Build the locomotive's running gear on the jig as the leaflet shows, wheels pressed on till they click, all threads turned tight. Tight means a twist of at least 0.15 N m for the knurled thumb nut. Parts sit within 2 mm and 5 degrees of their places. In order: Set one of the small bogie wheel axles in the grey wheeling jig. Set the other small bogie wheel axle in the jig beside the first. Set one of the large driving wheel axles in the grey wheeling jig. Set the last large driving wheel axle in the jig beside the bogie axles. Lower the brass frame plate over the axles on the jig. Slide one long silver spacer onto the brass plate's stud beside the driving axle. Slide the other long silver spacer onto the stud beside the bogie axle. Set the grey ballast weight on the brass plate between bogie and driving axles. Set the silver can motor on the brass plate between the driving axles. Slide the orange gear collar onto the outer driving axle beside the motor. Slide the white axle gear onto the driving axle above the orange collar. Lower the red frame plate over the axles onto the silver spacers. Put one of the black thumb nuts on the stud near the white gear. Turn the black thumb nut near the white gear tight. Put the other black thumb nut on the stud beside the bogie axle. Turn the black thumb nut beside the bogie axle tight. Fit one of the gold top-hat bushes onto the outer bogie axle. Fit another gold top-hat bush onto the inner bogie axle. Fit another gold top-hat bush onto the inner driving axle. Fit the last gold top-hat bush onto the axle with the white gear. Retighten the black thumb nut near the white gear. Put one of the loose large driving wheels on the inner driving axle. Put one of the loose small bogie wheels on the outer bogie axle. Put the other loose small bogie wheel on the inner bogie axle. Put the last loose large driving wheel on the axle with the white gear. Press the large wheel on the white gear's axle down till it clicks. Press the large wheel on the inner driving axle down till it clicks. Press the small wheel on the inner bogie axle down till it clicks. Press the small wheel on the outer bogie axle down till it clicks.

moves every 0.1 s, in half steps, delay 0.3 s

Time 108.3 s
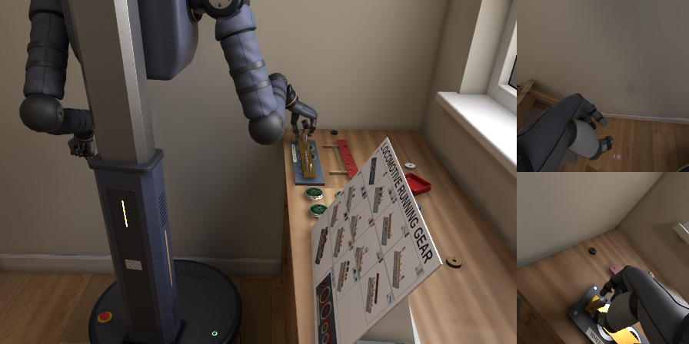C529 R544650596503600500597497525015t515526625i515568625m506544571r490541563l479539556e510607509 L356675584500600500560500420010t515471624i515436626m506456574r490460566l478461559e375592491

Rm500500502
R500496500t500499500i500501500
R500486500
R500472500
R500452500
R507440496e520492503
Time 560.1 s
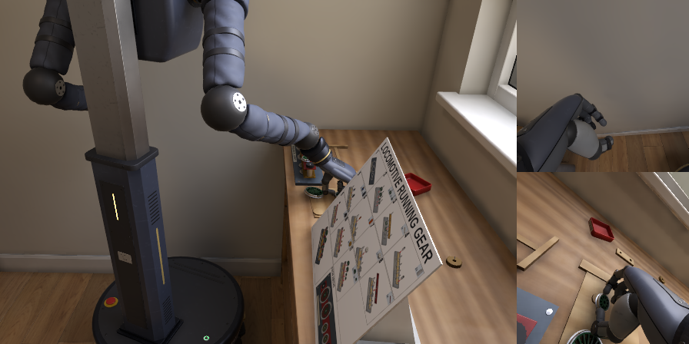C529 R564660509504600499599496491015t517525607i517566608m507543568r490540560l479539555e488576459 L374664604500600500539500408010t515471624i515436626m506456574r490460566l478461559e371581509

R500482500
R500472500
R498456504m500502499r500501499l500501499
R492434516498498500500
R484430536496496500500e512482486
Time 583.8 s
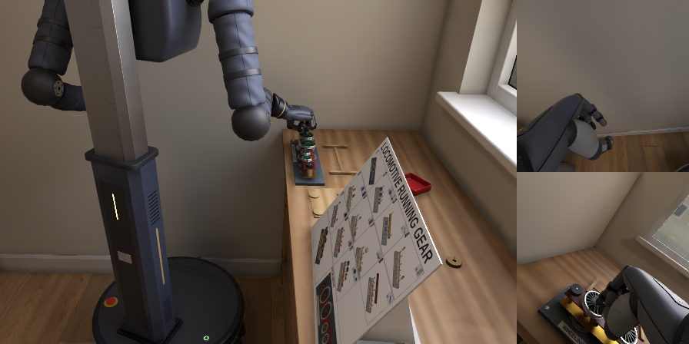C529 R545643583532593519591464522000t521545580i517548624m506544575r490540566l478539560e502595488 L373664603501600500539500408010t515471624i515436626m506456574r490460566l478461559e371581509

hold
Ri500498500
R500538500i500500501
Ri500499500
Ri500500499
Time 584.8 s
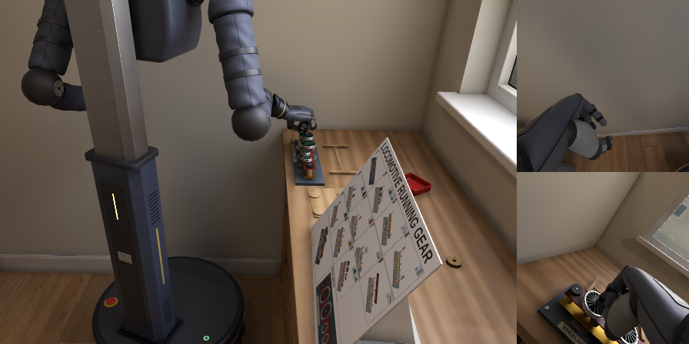C529 R545643583532593519591465522000t521544580i517546624m506544574r490540566l478539560e502595489 L373664603501600500539500408010t515471624i515436626m506456574r490460566l478461559e371581509

R502462486498500502500i500502500
R502460460498500502500
R500478440498500504500e510466444
R500500430e508462438
R500512440498500502500
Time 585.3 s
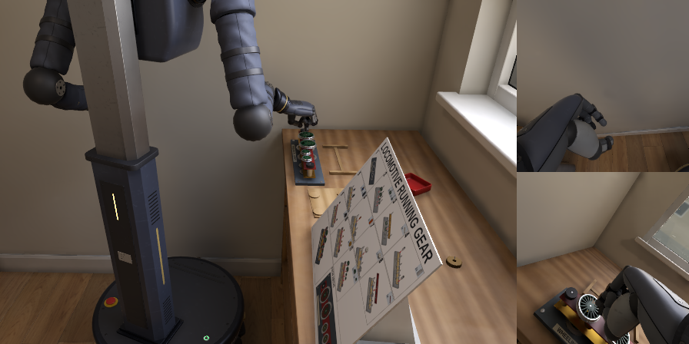C529 R545638581529594517592467523000t520544580i518546624m506544575r490540566l478539560e502594487 L374664604500600500539499408010t515471624i515436626m506456574r490460566l478461559e371581509

R500512460
R500506480
R500502492
hold
hold
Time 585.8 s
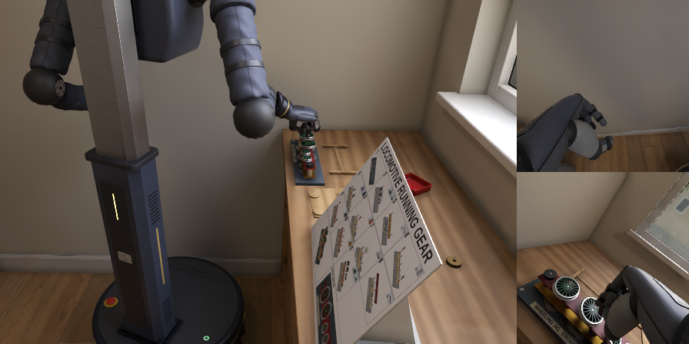C529 R545638566527595516592469523000t520544580i518546624m506544575r490540566l478539560e503586473 L374664604500600500539500408010t515471624i515436626m506456574r490460566l478461559e371581509

R498508500
R498514498502500498500
R498514498
R498514498502498498500
hold
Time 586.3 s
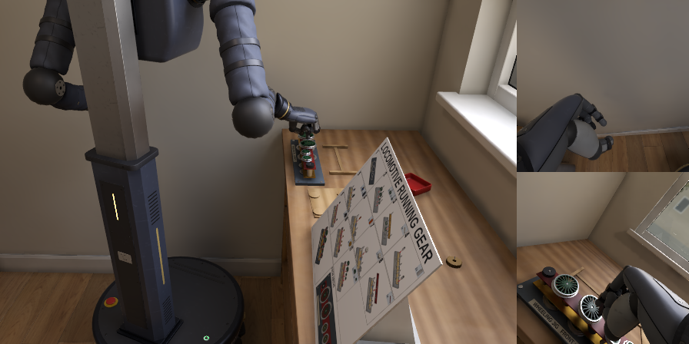C529 R545639565528595516592469523000t520544580i518546624m506544575r490540566l478539560e503585472 L374664604500600500539500408010t515471624i515436626m506456574r490460566l478461559e371581509

R500504500500500498500
hold
hold
hold
R500508500
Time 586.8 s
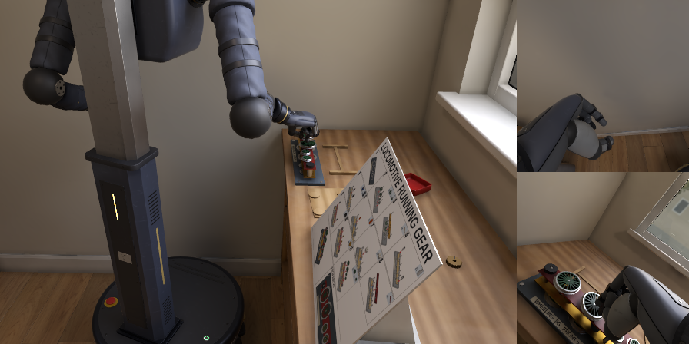C529 R545642565529594517591467523000t520544580i518546624m506544575r490540566l478539560e501585472 L374664604500600500539500408010t515471624i515436626m506456574r490460566l478461559e371581509

R500514500
R500518500
R498520500
R498528500
R500532500i499502501
R500534500
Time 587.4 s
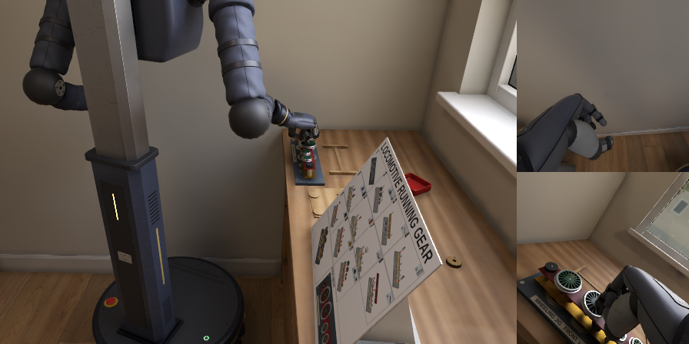C529 R545643565530594518591466523000t520544580i518545624m506544575r490540566l478539560e501586473 L374664604500600500539500408010t515471624i515436626m506456574r490460566l478461559e371581509

R502534500i499503501
R502536500
Ri499503501
hold
R502538500i499504501
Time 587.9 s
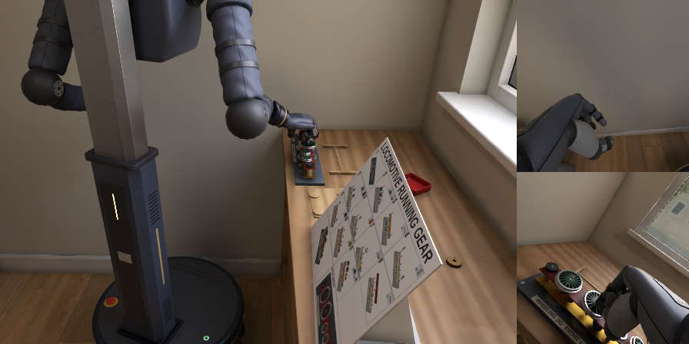C529 R545643565531593519591465523000t521544580i517546624m506544575r490540566l478539560e500586473 L373664603501600500539500408010t515471624i515436626m506456574r490460566l478461559e371581509

hold
R504536500i499504501
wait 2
R504510502498500504500
R504512500
R506492502498500504500i499505501
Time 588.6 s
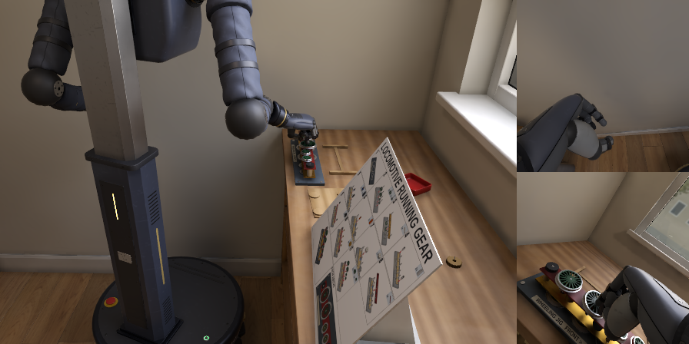C529 R544643565532593519591465523000t521544580i517546624m506544574r490540566l478539560e500586473 L373664603501600500539500408010t515471624i515436626m506456574r490460566l478461559e371581509

R500470496i499505502
R500458478498500502500i499504501
R494466456498502502500i499500500e504464460
R490488444498502502500i500498499e500458454
R490508444498500502500
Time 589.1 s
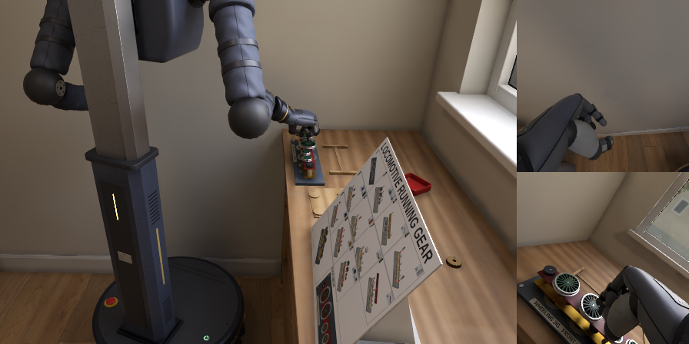C529 R545639565529594518592467523000t521544580i517550625m506544575r490540566l478539560e500585472 L374664604500600500539500408010t515471624i515436626m506456574r490460566l478461559e371581509

R492512458
R496508474i500498500
R498506488
Ri500499500
Ri500501500
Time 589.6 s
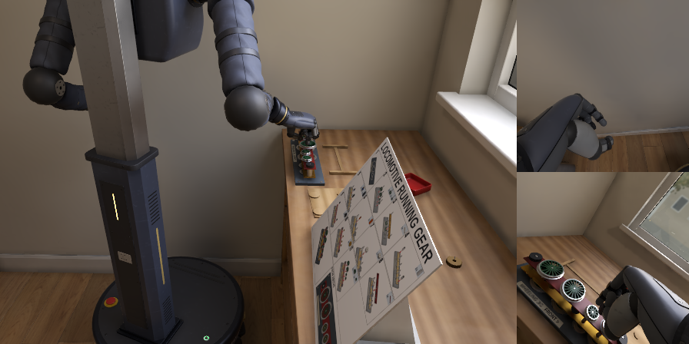C529 R543638552528595516592469523000t521545580i517548624m506544574r490540566l478539560e499576461 L374664604500600500539500408010t515471624i515436626m506456574r490460566l478461559e371581509

R500500500500500502500
hold
hold
R496506500500500498500
R494512500502500496500
